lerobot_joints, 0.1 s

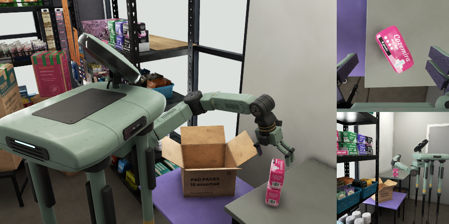R joints 25 111 76 90 85 94 -96, 412 -556 1017, 17 -28 -95, -38 -90 19, 120. Torso joints 602. Base. Camera -613 -627 1641, 81 43 -40, 46 -89 -2
{"j1.pos": 24.7, "j2.pos": 111.0, "j3.pos": 76.1, "j4.pos": 90.2, "j5.pos": 85.3, "j6.pos": 93.6, "j7.pos": -96.1, "grip.pos": 100, "t1.pos": 601.5, "forward.pos": 0.0, "left.pos": 0.0, "turn_left.pos": 0.0}

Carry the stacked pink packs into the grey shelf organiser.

{"j1.pos": 21.6, "j2.pos": 110.2, "j3.pos": 74.8, "j4.pos": 95.8, "j5.pos": 88.1, "j6.pos": 90.5, "j7.pos": -90.4, "grip.pos": 100, "t1.pos": 602.3, "forward.pos": 0.0, "left.pos": 0.1, "turn_left.pos": 0.0}
